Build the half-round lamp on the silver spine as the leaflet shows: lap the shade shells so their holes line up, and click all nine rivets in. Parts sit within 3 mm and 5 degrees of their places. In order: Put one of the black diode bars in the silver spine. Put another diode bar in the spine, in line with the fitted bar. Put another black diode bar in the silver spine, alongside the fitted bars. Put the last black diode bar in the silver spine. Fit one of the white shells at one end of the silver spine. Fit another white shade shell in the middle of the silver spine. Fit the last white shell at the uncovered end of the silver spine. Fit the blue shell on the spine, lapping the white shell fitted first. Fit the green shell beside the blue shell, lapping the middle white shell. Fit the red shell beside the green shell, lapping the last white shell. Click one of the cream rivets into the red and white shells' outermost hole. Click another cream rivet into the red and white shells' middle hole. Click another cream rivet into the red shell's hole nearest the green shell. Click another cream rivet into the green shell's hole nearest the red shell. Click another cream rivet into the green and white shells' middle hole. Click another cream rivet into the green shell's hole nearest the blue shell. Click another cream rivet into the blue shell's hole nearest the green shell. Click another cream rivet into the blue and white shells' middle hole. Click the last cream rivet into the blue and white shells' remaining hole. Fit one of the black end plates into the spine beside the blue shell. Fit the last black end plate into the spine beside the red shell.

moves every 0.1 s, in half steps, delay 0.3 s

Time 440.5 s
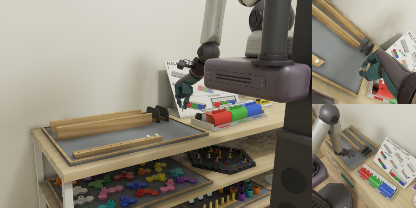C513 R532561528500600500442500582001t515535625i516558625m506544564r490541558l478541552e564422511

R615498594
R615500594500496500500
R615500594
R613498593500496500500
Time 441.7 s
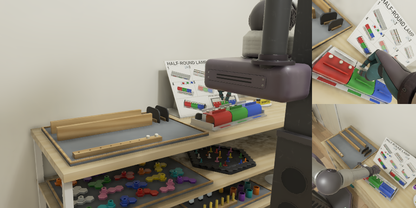C513 R582562571500600499438501578001t515535625i516558625m506544564r490541558l478541552e640448502

R568518554
R537524530
R518528513
R507526507e499528506
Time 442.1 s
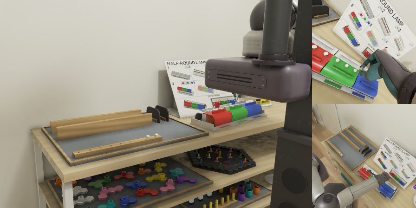C513 R602562587500600500436500577001t515535625i516558625m506544564r490541558l478541552e653473495

R504518501502500498500e500518502
R500510500
hold
R500500498
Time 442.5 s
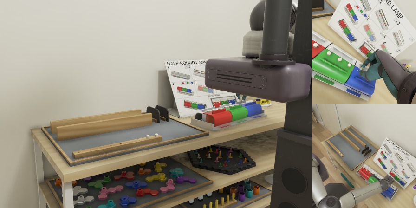C513 R605566590499600500436500577001t515535625i516558625m506544564r490541558l478541552e653478496

hold
hold
hold
hold
R497498496
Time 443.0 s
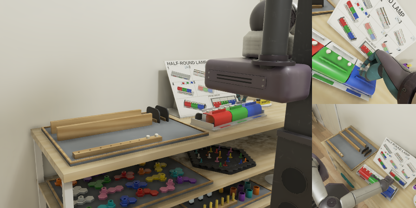C513 R606567591500600500436500577001t515535625i516558625m506544564r490541558l478541552e653478496

R495498497
hold
hold
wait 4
R500502498501500504500
